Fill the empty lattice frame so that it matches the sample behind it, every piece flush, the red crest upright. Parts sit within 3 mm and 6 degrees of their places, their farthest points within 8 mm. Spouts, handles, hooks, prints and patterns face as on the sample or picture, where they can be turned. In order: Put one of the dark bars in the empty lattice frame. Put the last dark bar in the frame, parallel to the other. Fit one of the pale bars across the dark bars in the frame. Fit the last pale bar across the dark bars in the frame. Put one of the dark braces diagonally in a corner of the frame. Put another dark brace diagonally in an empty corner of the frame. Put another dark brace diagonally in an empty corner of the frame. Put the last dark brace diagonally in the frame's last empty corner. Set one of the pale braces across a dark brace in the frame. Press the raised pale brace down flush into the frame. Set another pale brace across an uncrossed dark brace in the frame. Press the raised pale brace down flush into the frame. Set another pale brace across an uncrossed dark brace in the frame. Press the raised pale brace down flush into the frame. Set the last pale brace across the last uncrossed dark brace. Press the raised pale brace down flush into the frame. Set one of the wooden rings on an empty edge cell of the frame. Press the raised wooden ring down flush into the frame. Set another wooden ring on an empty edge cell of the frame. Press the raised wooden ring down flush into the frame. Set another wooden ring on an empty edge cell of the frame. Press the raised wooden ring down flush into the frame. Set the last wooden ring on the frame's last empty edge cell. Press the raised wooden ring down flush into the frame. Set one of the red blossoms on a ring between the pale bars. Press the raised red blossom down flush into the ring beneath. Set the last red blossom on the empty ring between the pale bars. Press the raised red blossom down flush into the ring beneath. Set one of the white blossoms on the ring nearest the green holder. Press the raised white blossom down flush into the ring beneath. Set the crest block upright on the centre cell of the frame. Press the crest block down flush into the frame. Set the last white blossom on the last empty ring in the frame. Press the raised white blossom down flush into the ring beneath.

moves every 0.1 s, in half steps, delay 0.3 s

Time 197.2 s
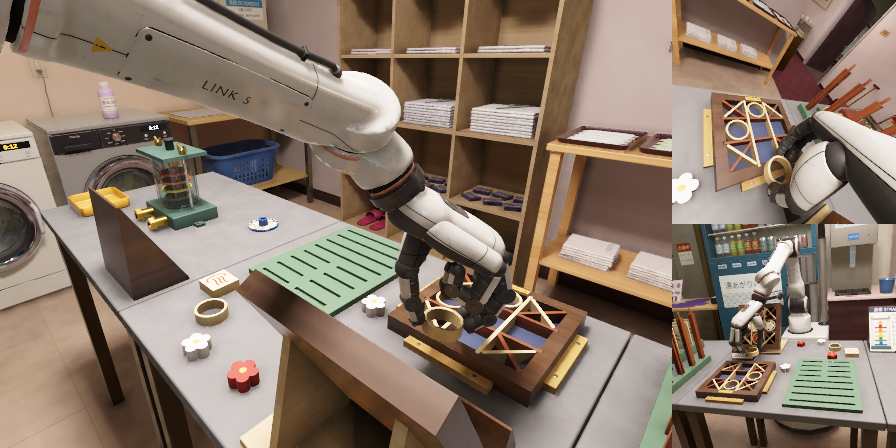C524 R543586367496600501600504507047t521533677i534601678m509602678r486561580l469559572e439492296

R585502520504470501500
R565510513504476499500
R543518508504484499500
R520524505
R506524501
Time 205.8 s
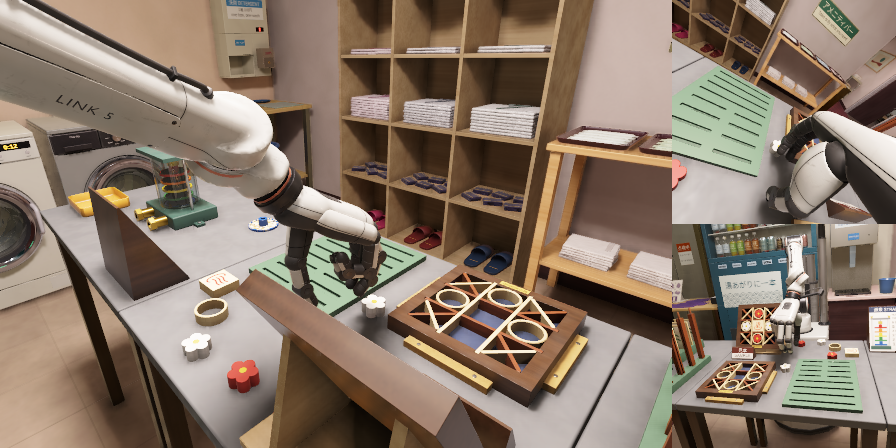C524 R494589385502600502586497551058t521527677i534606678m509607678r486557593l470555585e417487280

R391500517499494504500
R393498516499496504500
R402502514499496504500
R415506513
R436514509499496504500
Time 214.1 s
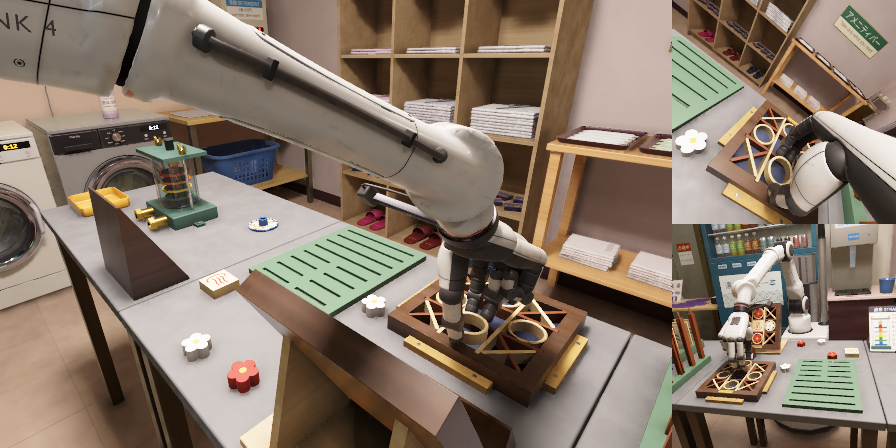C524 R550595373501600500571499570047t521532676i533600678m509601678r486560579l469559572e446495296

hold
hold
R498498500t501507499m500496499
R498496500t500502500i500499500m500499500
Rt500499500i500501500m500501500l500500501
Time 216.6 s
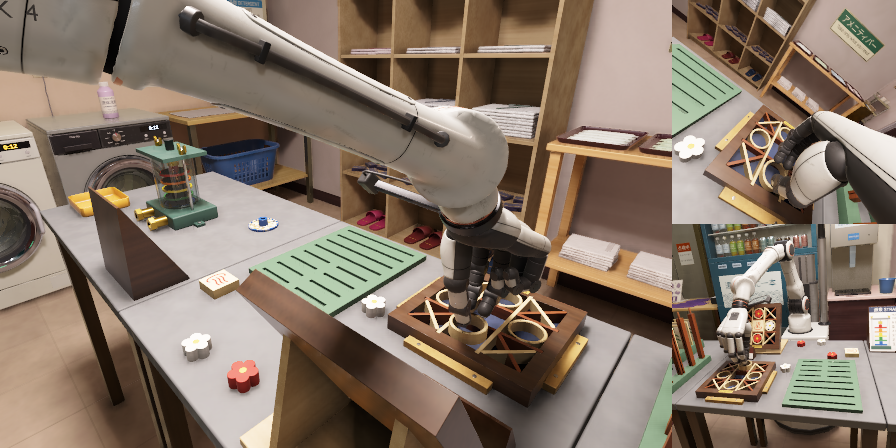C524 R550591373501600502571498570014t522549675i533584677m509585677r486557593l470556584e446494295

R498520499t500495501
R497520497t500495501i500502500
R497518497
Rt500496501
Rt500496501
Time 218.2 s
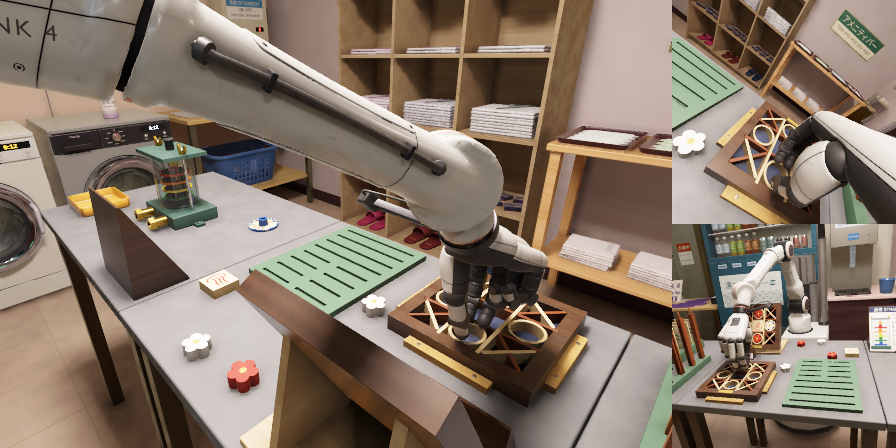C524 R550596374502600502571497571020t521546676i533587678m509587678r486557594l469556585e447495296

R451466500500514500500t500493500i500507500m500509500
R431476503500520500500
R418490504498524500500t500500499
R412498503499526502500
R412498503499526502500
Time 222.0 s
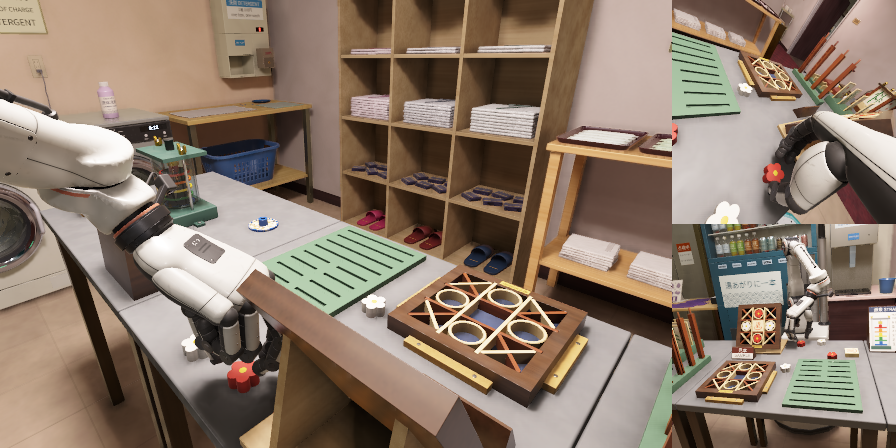C524 R469595356501600501599499485041t522535677i534597679m509598678r486557594l469556585e412488265

R502516500t500505500i499493500m500495500
R500514498i500493499m500495500
Rt500504500i500493499m500495500
R500502498t499499500i500494500m500499500
Rt500502499i500499500m500499499
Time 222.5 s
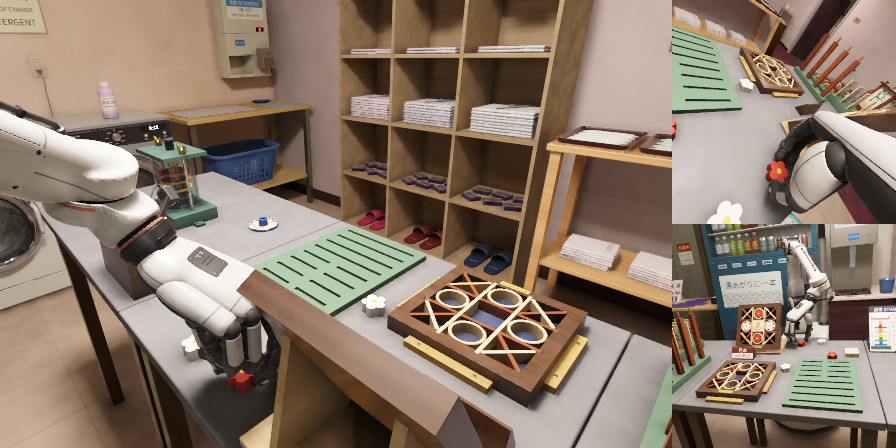C524 R470600356501600501599499485035t522537677i533593679m509595678r486557594l469556585e413488267

Rt500507498i500500499m500497498r500500497l501500497
Rt501510498i499500499r500500496l501501496
Ri499498499m500496499r500500496
Rt500507499i499497499r500500496l501501496
Rm500495499r500500496
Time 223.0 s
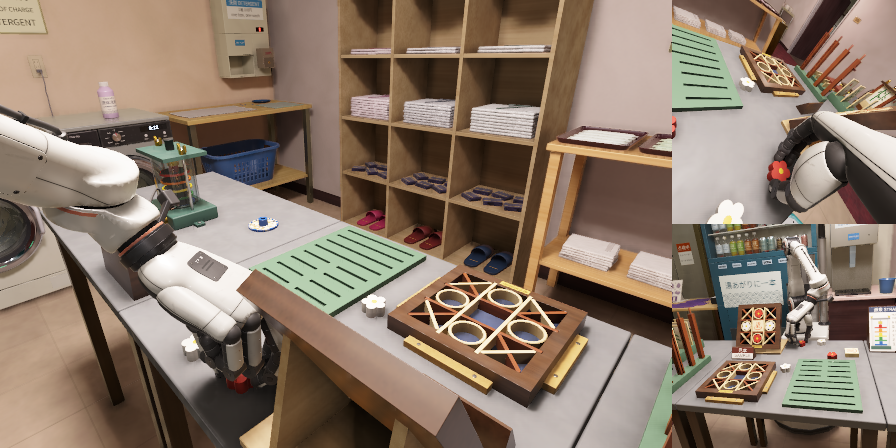C524 R469601356501600501599499485030t522539676i534589678m509592678r486557592l470556583e413488268

R502498500t500507498i500496499m500494498r500501496l501501497
R502488500t500508498r500501496l500501497
R500474500r499501496l500501497
R500452500t500509498r499501496l500501497
R501436504500498500500r499501497l500501497
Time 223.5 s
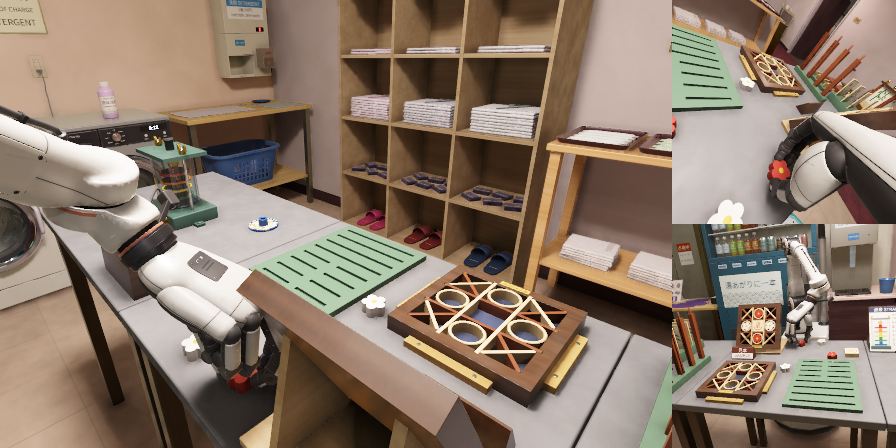C524 R470601356501600501599499485029t522540676i533589678m509592678r486558586l470557578e413488268

R510442524502486500500t501509498r500501497
R524462546502472501500
R544482553500466502500r500502499l500501499
R562492551502464501500
R579500544504462501500
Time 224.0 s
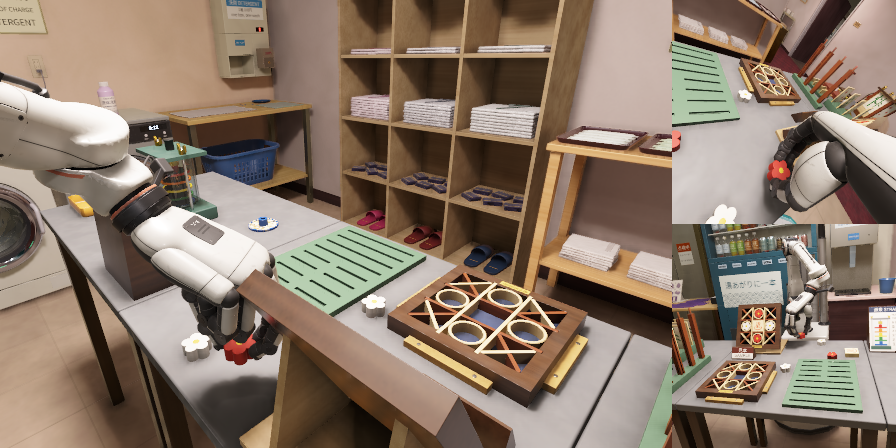C524 R471588360501600502600499492029t522540676i534588677m509592678r486559580l469559573e411488263

R591500542504462501500
R600500537504464499500
R603498534506466499500
R606498529506466499500
R608498527506468499500
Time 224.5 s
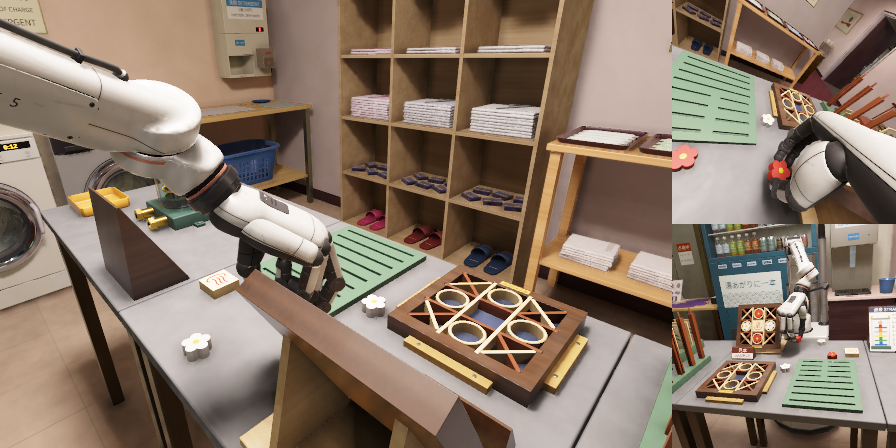C524 R490586373497600502596502527029t522540676i534588678m509592678r486560580l469560572e414487275

R607498525506470499500
R607498525506470499500
R605498524504470499500
R603500524504470499500
R605500526504470499500
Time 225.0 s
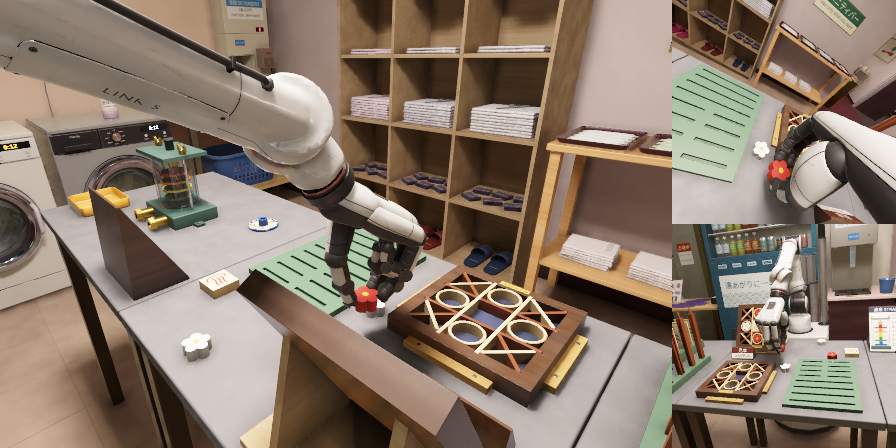C524 R515586380495600502585503553029t522540676i534588678m509592678r486560580l469560572e425488287

R605500526504470499500
R605500526504470501500
R603500526504470501500
R595502524504472501500
R579502520504476499500
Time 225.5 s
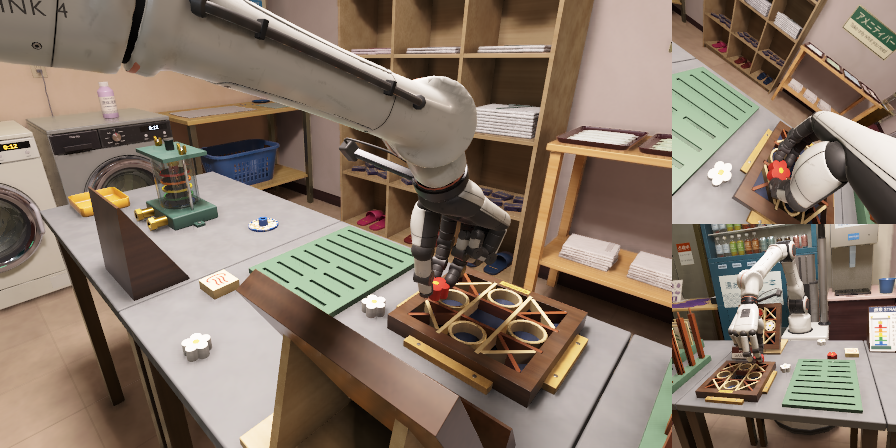C524 R545586388493600501564504577029t522540676i534588678m509592678r486560580l469560572e453499302

R568504518504480499500
R555512513502484500500
R542520510502488500500
R520524505
R504520501
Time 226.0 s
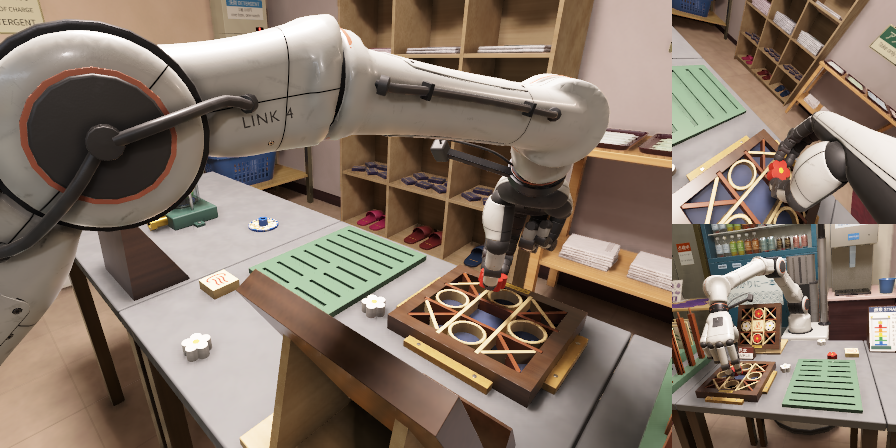C524 R568587394491600500544504590029t522540676i534588678m509592678r486560580l469560572e476519311

R498510499
hold
hold
hold
hold
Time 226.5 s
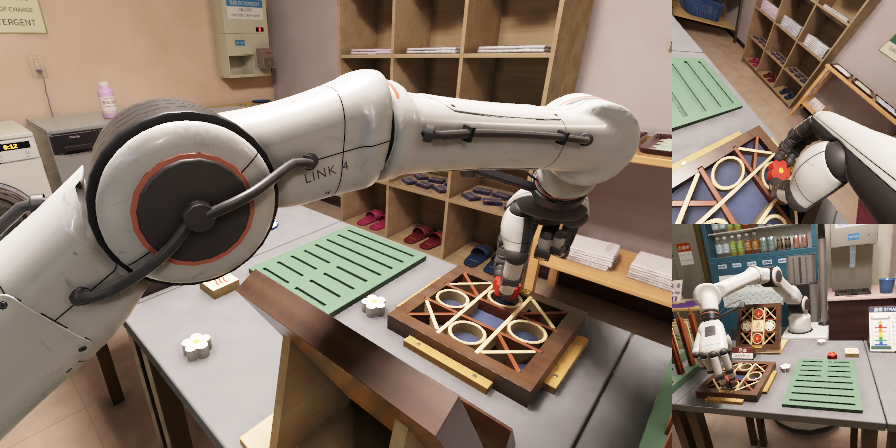C524 R572592395491600500540503591029t522540676i534588678m509592678r486560580l469560572e478523311

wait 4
R498498499
hold
R498496499
hold
R498498499
hold
R498498500498500499500
R498498500497498497500
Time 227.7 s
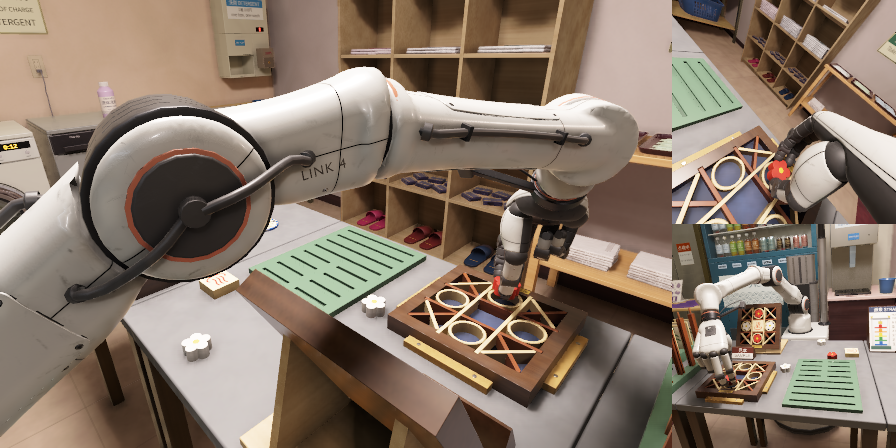C524 R572591395492600501541503591029t522540676i534588678m509592678r486560580l469560572e478523311

R494500501494496491500
R494502501488496486500
R495498503488496486500
R496500501492496492500
R498502500497498495500
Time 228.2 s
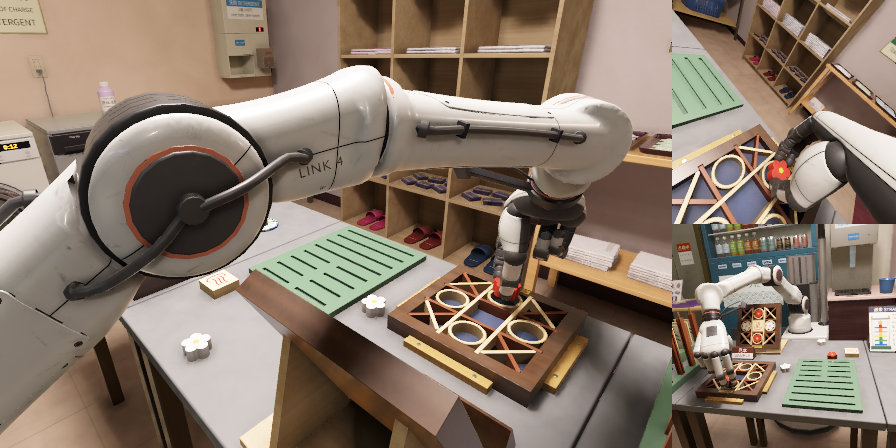C524 R571592395496600497539505592029t522540676i534588678m509592678r486560580l469560572e476521312

R498504500
R498504499
R498504499
hold
R499500502502500500500
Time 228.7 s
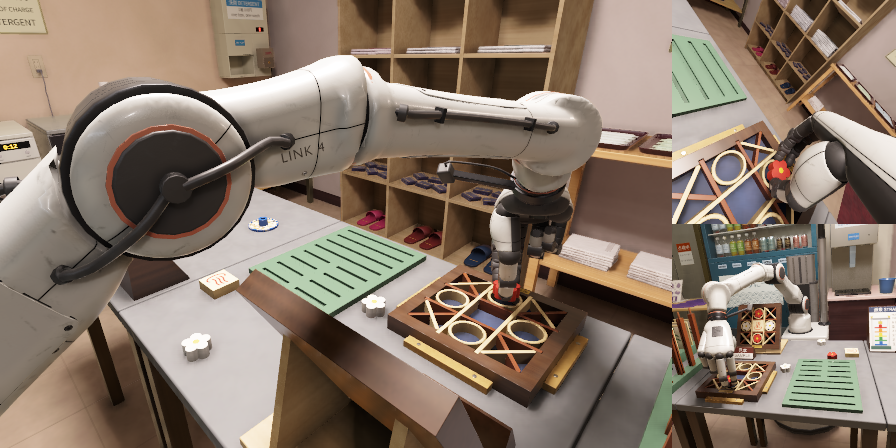C524 R571593395502600492538507592029t522540676i534588678m509592678r486560580l469560572e475520313

R498500500506500501500
R499500496510500500500
R500500492510500500500
R500502492508500500500
R499502494506500501500
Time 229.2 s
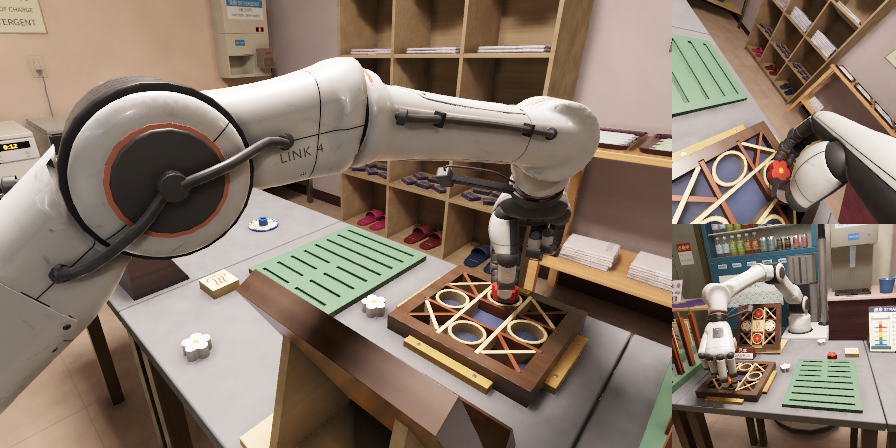C524 R571594396502600495538504592028t522540676i534588678m509592678r486560580l469560572e474519312

hold
hold
hold
hold
R498498500t501506499i499498500m500496499
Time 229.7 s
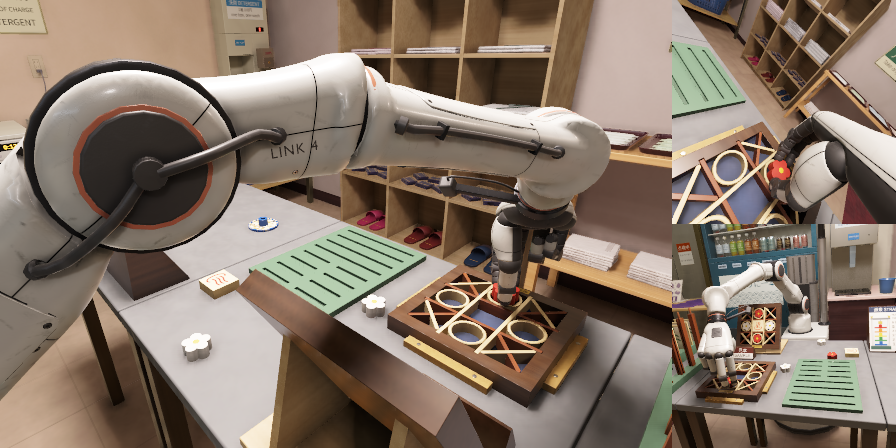C524 R571594395502600500538499593028t522540676i534588678m509592678r486560580l469560572e474517310

R498496500t500501500i500499500m500499500
R498494499t500499500i500501500m500501500
R500492498t500499500i500502500m500502500
R500486498t500498500i500502500m500502500
R500480498t500498500i500503500m500502500
R500476498t500497500i500504500m500503500r500500501l500500501
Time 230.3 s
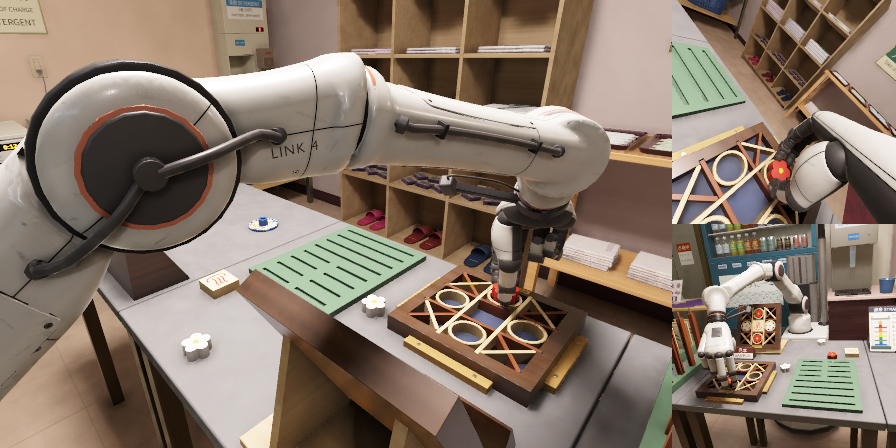C524 R571594395502600500538499593032t522539676i534589678m509594678r486560580l469560572e474517310

R498476500t499503500i500497500m500497500r500497514l501495512
R498484500t499505500m500495500
R500492500r500498510
R500496498500500502500t500504500i500495500m500494500
R500496498t500504500i500495500m500495500
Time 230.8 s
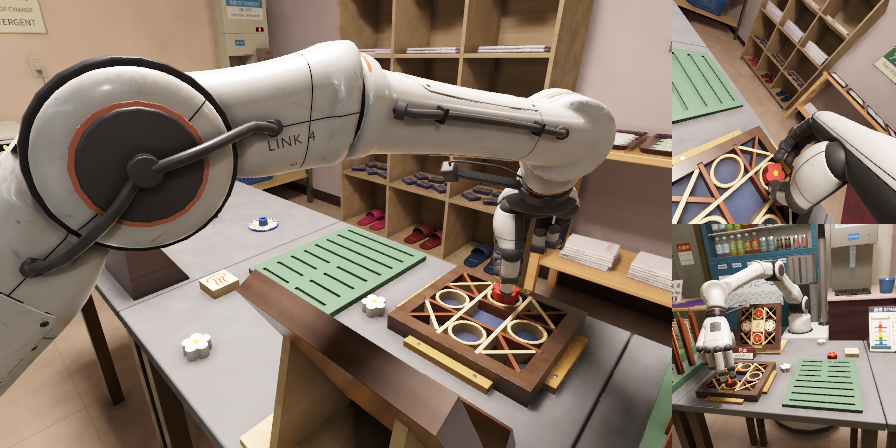C524 R571589395502600500538499593030t521539676i534589678m509593678r486557591l469555582e473517310

R500496498i500495500m500494500
Rt500504500i500495500m500494500
Rt500504500i500495500m500494500
R500500498500500502500t500504500i500495500m500494500
R500502498t500504500i500495500m500494500
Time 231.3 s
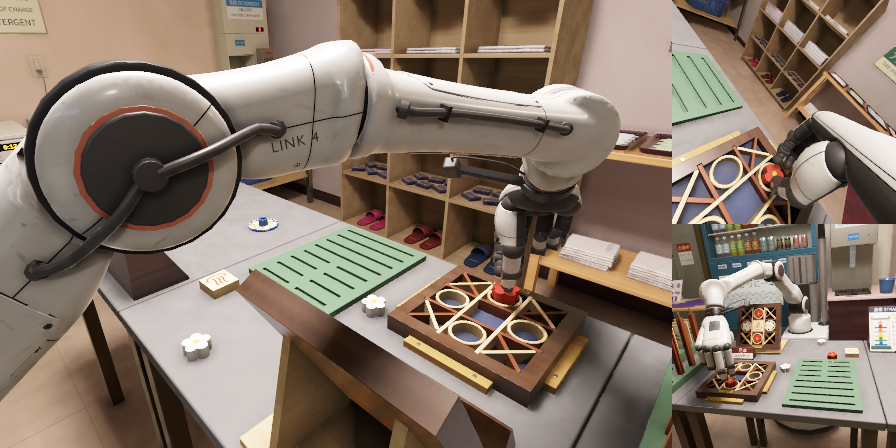C524 R571588395501600500538499593017t521545676i534582678m509584678r486557594l469555584e474517310

R500504498t500504500i500495500m500494500
R498506500t500504500i500496500m500495500
R498510500t500504500
R498516499t500504500
R500518498t500504500
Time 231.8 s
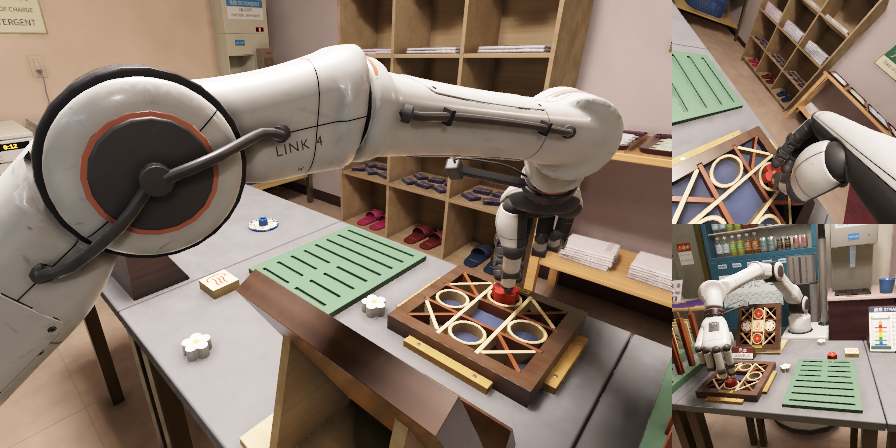C524 R571590395500600500538500593002t521552676i534575678m509575678r486557594l469555584e475518310

R500520498t500504499i499497499m500497499
R498522499t500505498i499496499m500496498r500500498l501501498
R498522499r500501497
R498518499r500501497l501501497
R498512499r500500498
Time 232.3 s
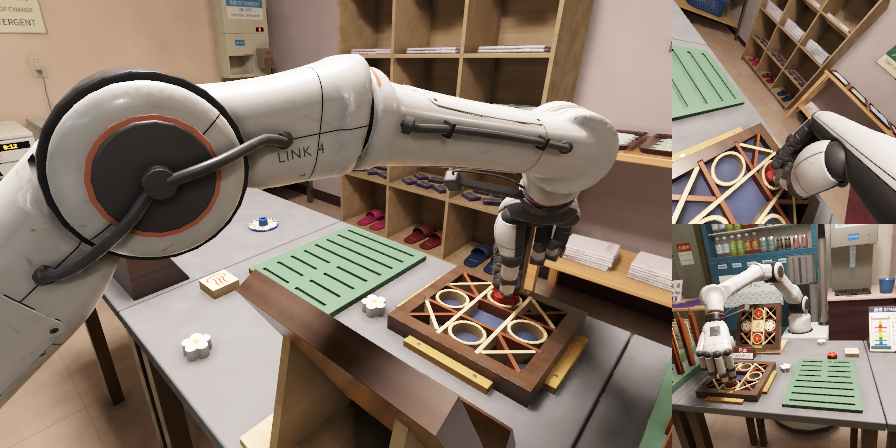C524 R572594395500600500538500593000t521555676i534572678m509572678r486557593l469555584e475519310

hold
Rr500500499
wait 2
R498504499
R498496499r500500499l500500499
R498486499
R494474499m499499500r499501499
R472466503502492500500t501498500i501507501m500506501r499500500l500500501
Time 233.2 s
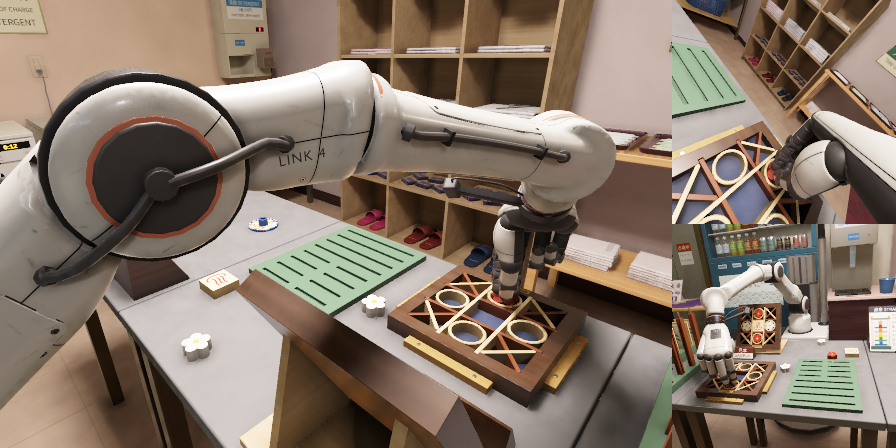C524 R571595395500600500538500593000t521556676i533571678m509571677r486558589l470556581e475519311

R442468506500484500500t500487501i502516501m501517502r500500503l500500502
R414480509500476500500t500480501i502527502m500523501r500500503l500500502
R393492510500472500500i499517501m500518500r500500503l500500503
R387498509500470502500t500491500i498511499m499511499r500500503
R384498512499468502500
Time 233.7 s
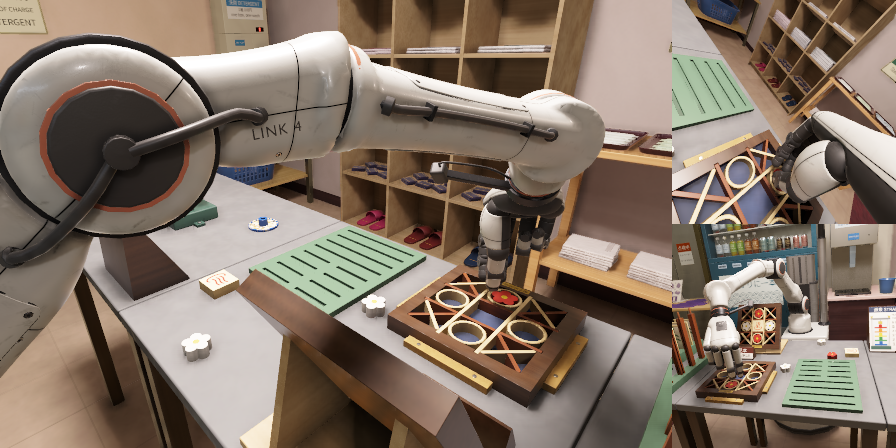C524 R560589396501600501528499596021t521544677i535587679m510587679r486558591l469556582e469512309

R385500512499468502500l501499501
R384500512499468502500
R387498509499468502500
R387498509499468504500
R387498511499468504500
